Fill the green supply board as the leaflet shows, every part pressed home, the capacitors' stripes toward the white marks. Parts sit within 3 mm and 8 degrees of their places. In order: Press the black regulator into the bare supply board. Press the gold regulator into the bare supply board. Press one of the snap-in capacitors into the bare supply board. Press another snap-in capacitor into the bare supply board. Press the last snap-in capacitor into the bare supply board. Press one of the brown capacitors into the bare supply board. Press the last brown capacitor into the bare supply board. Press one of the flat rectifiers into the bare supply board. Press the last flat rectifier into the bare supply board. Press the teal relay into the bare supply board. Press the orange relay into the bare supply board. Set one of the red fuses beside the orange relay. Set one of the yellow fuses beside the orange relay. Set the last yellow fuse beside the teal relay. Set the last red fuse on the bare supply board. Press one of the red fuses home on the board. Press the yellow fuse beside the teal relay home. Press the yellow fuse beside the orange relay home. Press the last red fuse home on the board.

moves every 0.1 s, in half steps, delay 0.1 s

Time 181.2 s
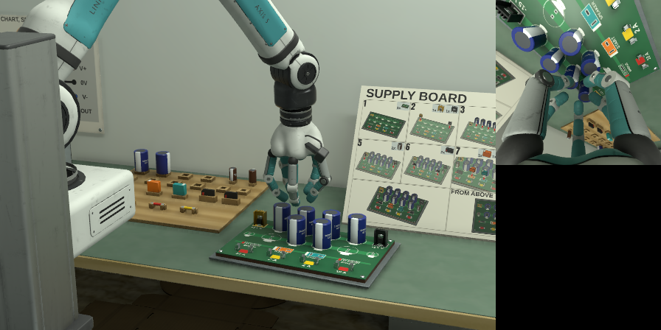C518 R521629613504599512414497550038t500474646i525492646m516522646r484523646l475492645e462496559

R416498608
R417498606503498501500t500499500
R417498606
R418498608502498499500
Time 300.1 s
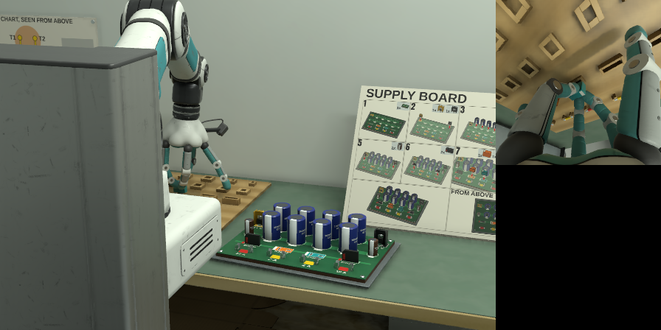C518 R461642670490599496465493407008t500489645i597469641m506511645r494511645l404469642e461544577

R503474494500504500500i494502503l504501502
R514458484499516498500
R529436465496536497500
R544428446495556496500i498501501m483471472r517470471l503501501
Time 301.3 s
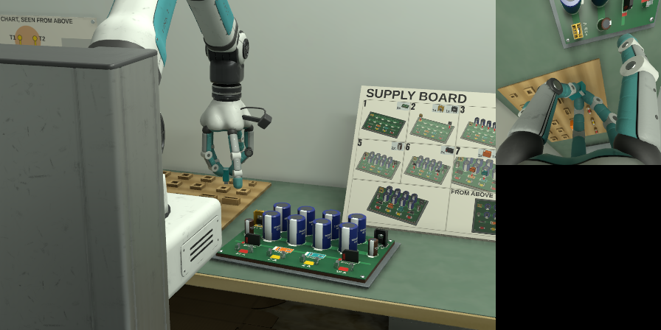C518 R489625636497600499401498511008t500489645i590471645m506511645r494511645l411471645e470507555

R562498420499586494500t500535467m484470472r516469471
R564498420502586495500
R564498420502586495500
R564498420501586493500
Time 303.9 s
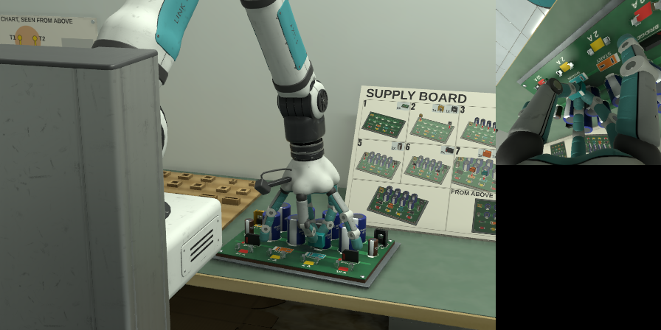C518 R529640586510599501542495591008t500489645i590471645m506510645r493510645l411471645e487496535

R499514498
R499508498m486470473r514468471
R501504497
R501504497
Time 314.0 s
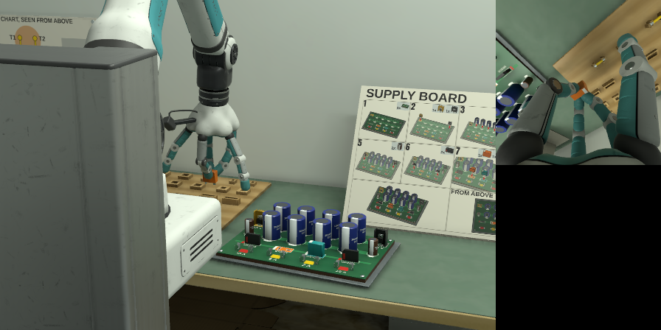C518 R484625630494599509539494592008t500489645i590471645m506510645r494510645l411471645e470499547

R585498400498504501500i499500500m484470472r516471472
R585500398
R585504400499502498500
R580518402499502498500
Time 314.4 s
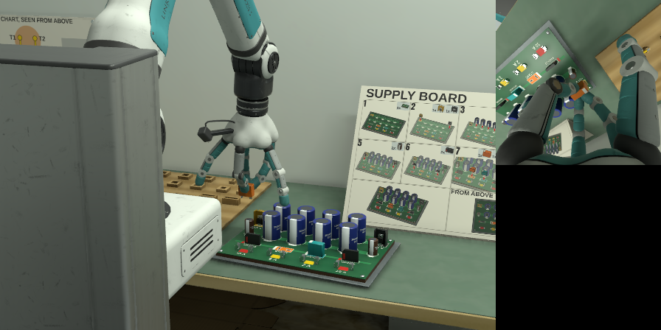C518 R501625611493599509541494591008t500488645i589471645m506510645r494510645l411471645e475494538

R575538410497504499500
R560550429
R536556457
R516548478
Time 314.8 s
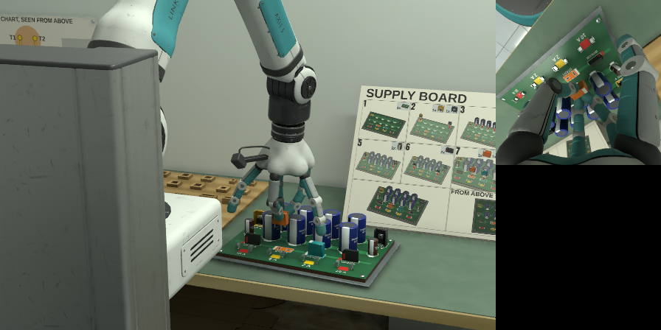C518 R515634594493599509542495590008t500488645i589471645m506510645r494510645l411471645e483493533

R504530491
R500512496
hold
hold
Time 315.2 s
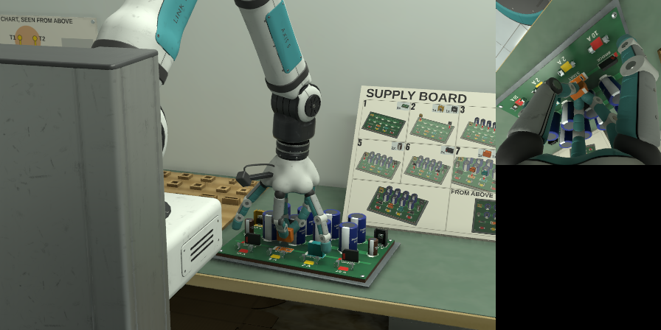C518 R517640592494599508542495590008t500488645i589471645m506510645r494510645l411471645e486496536

Rm485470472r515470473
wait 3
R500498500
hold
hold
R497506499502498499500
R496512497
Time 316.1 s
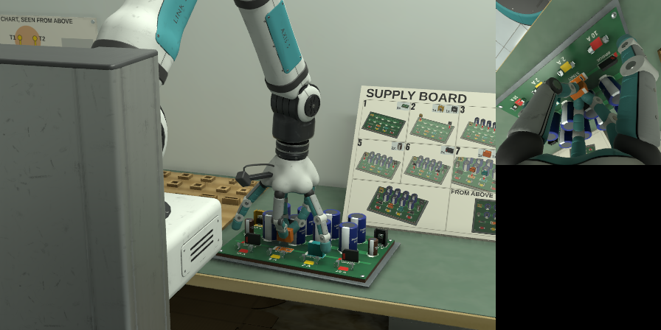C518 R516640592494599508543495590008t500488645i589471645m506510644r494510645l411471645e486496536

R496510497
R499506498
R500506500
R502506499m486470473r515471473
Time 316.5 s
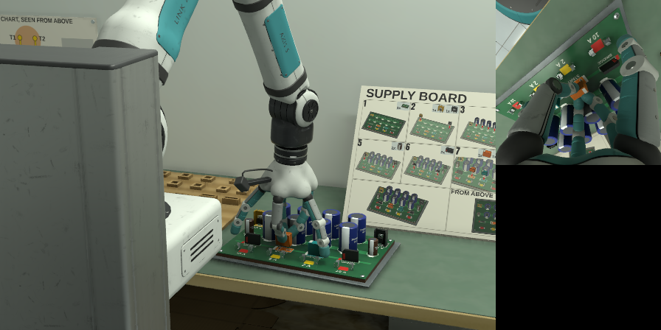C518 R516642592494599509542494591008t500488645i589471645m506510644r494510645l411471645e486497537

R500508500
R499512498
R499520498
R499528498
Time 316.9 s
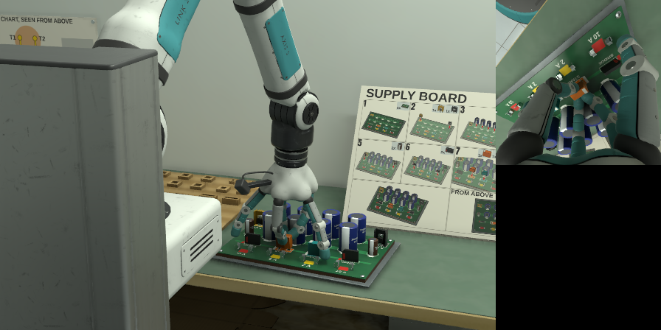C518 R516643592494599509542494591008t500488645i589471645m506510644r494510644l411471645e487498538

R499530498m481473473r519473473
R499530498
hold
hold
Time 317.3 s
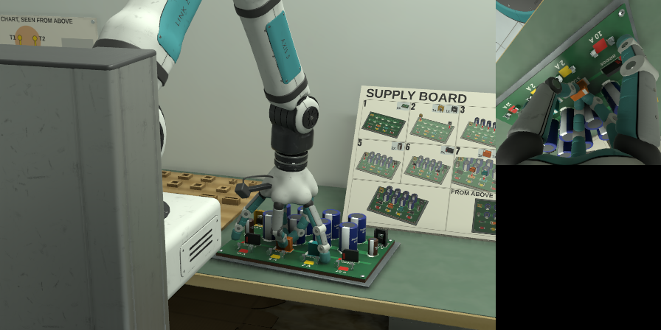C518 R516645592495599509542494591008t500489643i589471645m506511644r494511644l411471645e488499539

hold
hold
hold
hold
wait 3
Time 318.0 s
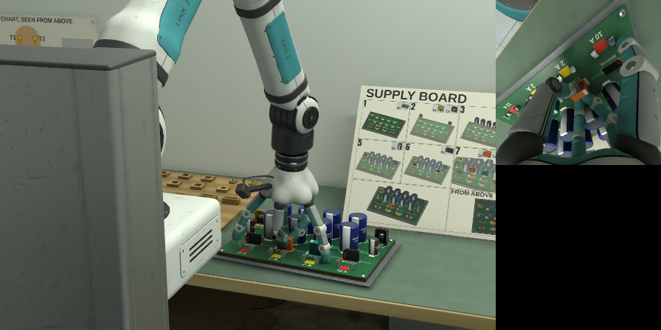C518 R517645593495599510542493591008t500490643i589471645m506511644r494511644l411471645e488499539

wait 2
R495518494
R495508494
R496502493
R496496493
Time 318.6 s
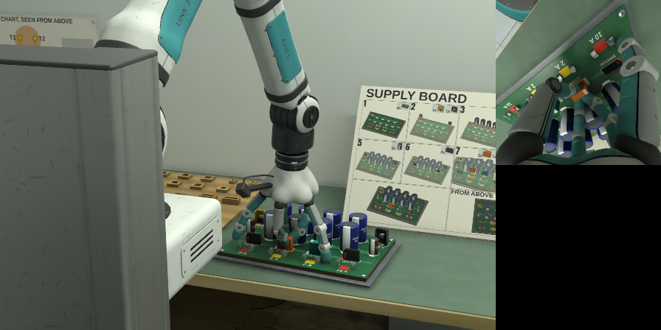C518 R517645593495599509542494591008t500489643i589471645m505511644r494511644l411471645e488499538

hold
R496496493
hold
hold
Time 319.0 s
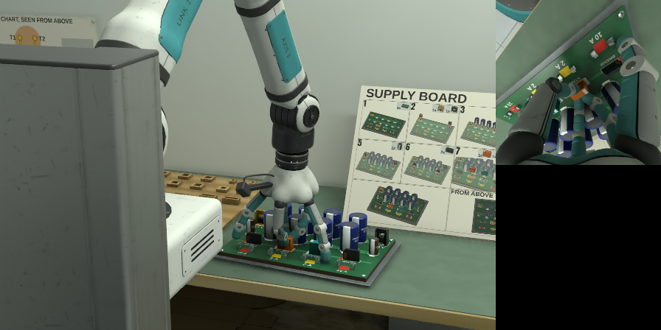C518 R517645593495599509542494591008t500489643i589471645m505511645r494511645l411471645e487499538

R496500493t500519487m490484488r511484488
R496502493t500500499m500499500r500499500
Rt500499500m500501500r500501500
hold
Rm500499499r500499499
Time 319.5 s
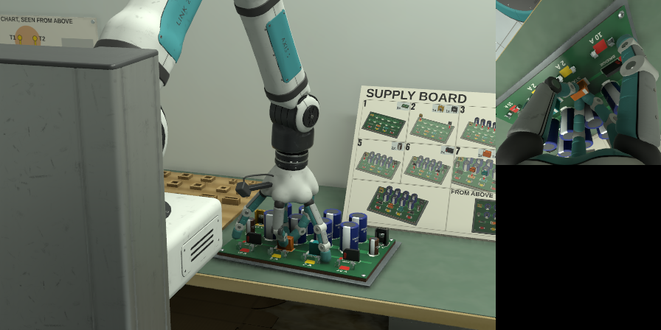C518 R516644593495599509542494591012t500487644i589471645m506513646r493513646l411471645e487498538

hold
R498496496
R498488496m499497499r501497499
R497470495
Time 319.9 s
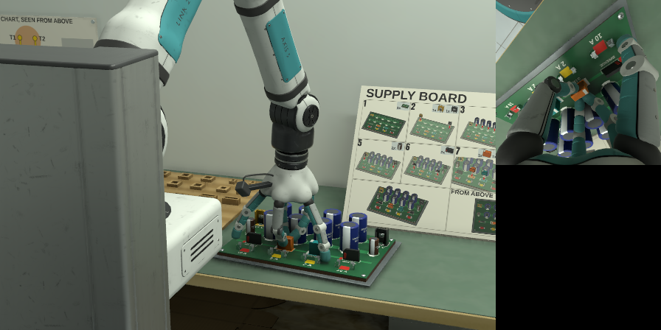C518 R516644593494599509542494591014t500488644i589471645m507515646r492515646l411471645e487498538

R497450495m499496498r502496498
R498442496
R502446499t500498501i511496494m501501500r499501500l489497494
R502462499t500496502i513496492m502502501r498502501l484495491
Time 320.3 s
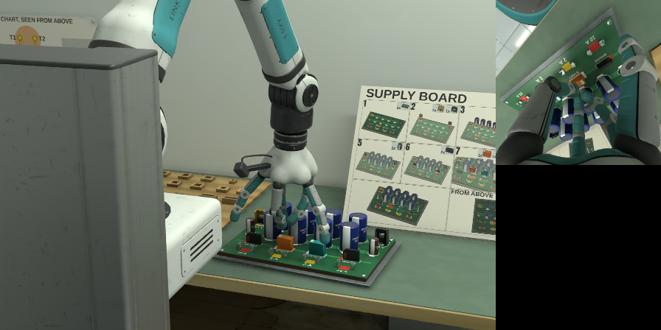C518 R516634592494599509542494591010t500488644i589471645m507511644r493511645l411471645e484494533

R502480499t500495503i513496492m503503502r497503502
R500492500i512496491l488496491
Ri509497494l490497492
Rt500499500i507498495
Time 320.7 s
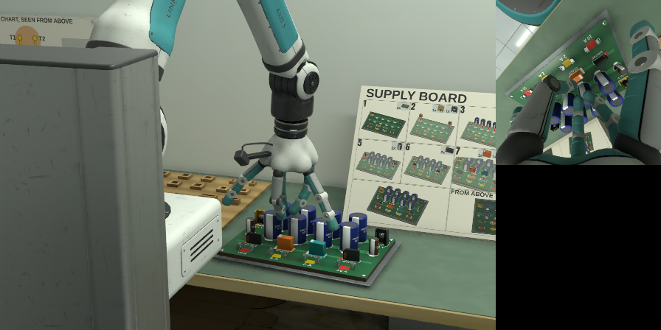C518 R516630592494599509542494591018t500483647i604466635m510514646r490514646l394465635e482492530

Rt500499500i505498496
Rt500489500i494502504m500499500r493510500l505502503
Rt500478500i480506513r493509499l517506512
Rt500466505i480507513r486519506l518506512
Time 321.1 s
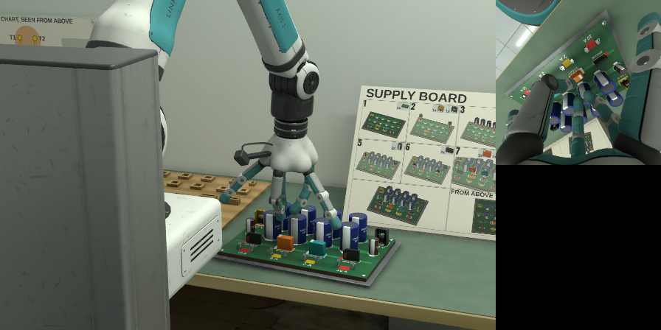C518 R516630592494599509542494591025t500477647i607465634m510514646r487518646l392465633e482492530

Rt500458503i476508512r484521506l524508513
Rt500458498i475508510r484521504l525508511
Rt500458492i474508508r484522501l525508509
Rt500459486i474508505r484522499l526508506
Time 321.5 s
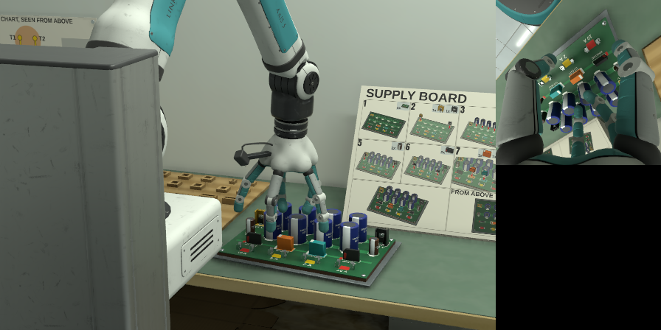C518 R516630592494599509542494591076t500428649i578475649m510513646r470540652l419474648e482492530

Rt500470487i474509503r484522496l526508504
Rt500478488i474509500r484522494l526508501
Rt500485491i477507498r484522491l526509499
Rt500490494i483505497r485521490l524508497
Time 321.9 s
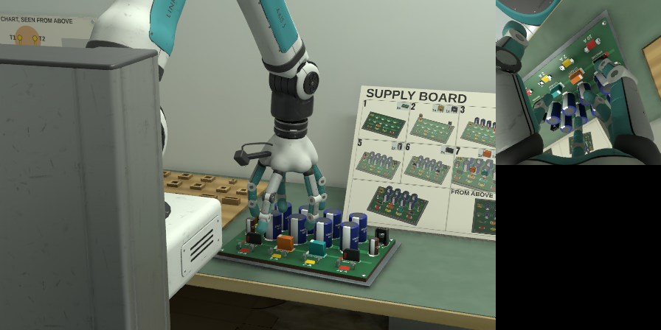C518 R516630592494599509542494591123t500391634i547485653m510513646r451567648l449483653e482492530

Rt500491493i488504496r485520487l521507497
Rt500493494i491503496r487518486l519506496
R499498498i494502496r491513489l518506496
R493494504500502500500t500494495r495507493
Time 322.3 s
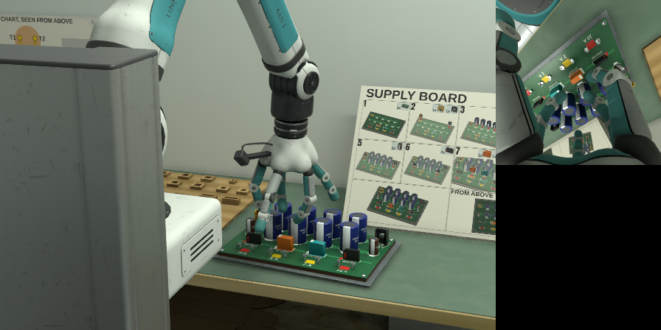C518 R516630592494599509542494591148t500382629i531490648m510513646r434590634l474492649e482492530

R478490514500506500500
R449492536500512500500
R421496556497518499500
R403498570496524500500
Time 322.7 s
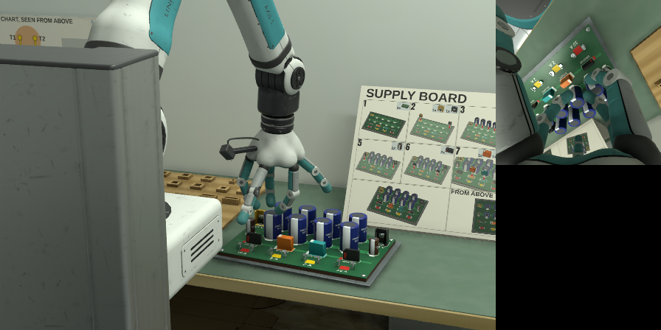C518 R508629598495600508548495588155t500377624i529490646m510513646r431595630l484495647e479491531

R393498576496526502500
R389498577498526501500
R389498577498528501500
R389498577496528502500
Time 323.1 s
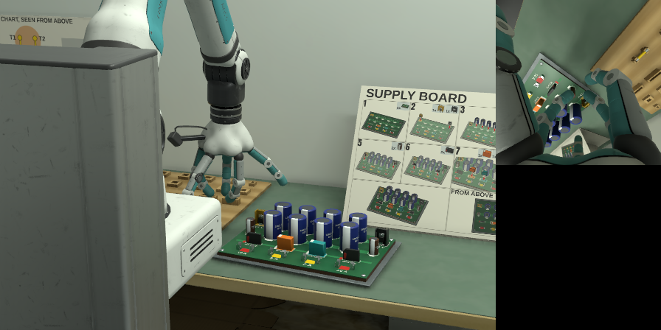C518 R484629615497600506564497577156t500377624i529490646m510513646r431595629l484495647e470494540

R392498578496526502500
R392498578498526501500
R392498578498528501500
R392498578498528501500
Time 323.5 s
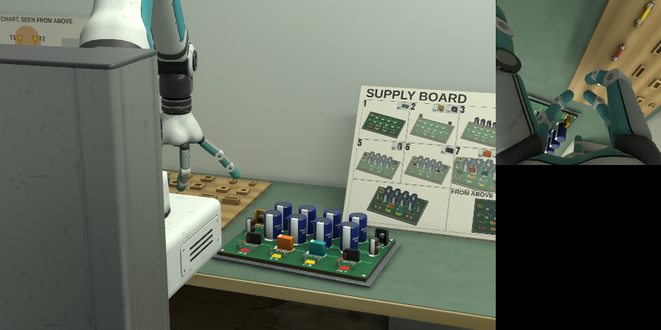C518 R460629633498600503578499562156t500377624i529490646m510513646r431595629l485495647e460501550

R392498578498526501500
R391498577498526501500
R391502577500528500500
R398516573499526498500
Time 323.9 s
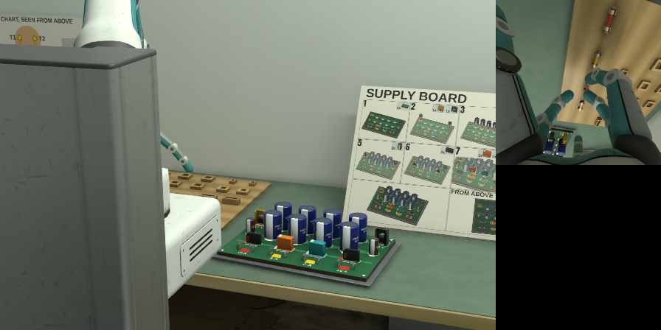C518 R433629653499600501591500542156t500377624i529490646m510513646r431595629l485495647e446517563

R405530569497524499500
R421544556500520500500
R442554541501514502500
R469542523501508502500
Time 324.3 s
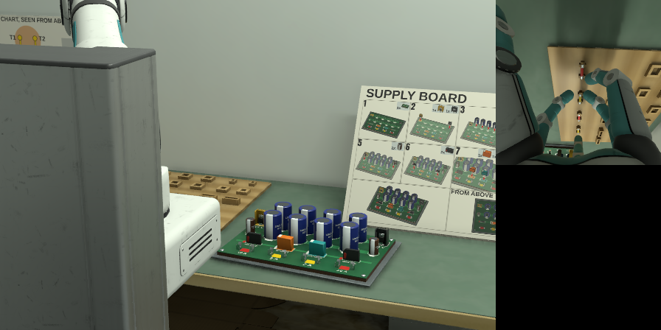C518 R416637665501600499596500529156t500377624i529490646m510513646r431595629l485495647e438534571

R488524508
R498508501
hold
hold
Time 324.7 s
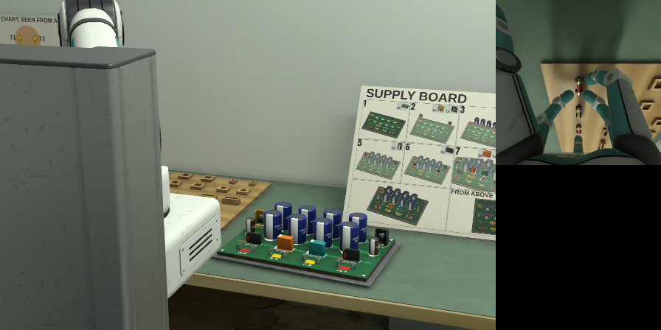C518 R413643667500600499596500526156t500377624i529490646m510513646r431595629l485495647e436544574

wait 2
R503496496
hold
R503496496
hold
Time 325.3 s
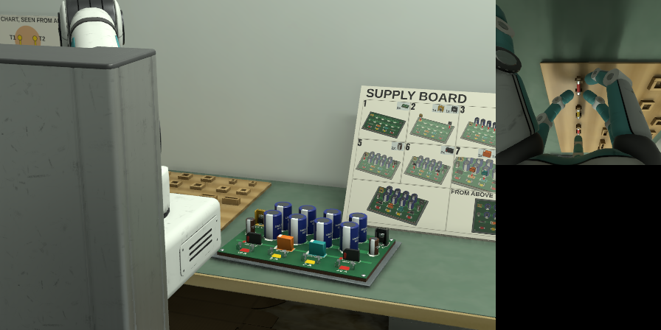C518 R413643667500600500596500526156t500377624i529490646m510513646r431595629l485495647e436543574

hold
R501504497t500499499
R501512497502498499500t500498498
R501518497t500498498
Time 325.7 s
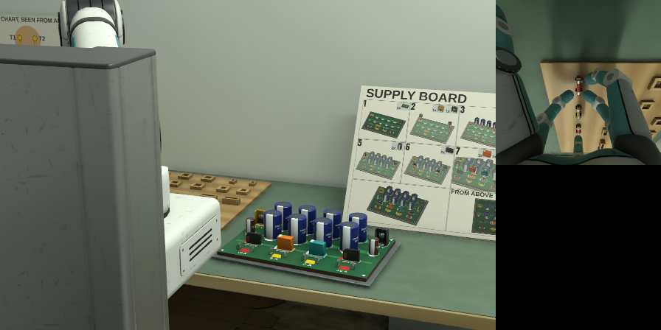C518 R413643667500600500596500526156t500377624i529490646m510513646r431595629l485495647e436544574

R501518497t500498498
R503512496
R503506496
hold
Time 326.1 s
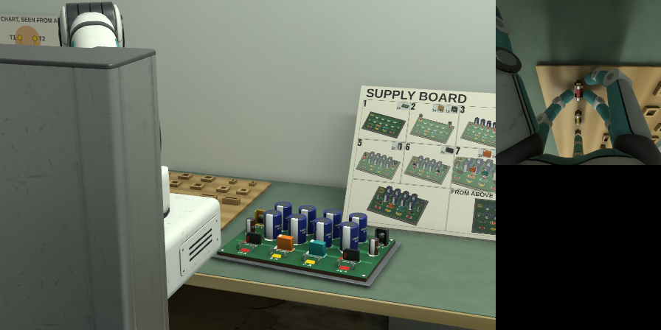C518 R413647667500600500596500527157t500374621i529490646m510513646r431595629l485495647e436546575

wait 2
Rm498498500l503501500
hold
Rm498498500
Rm498497500l503501500
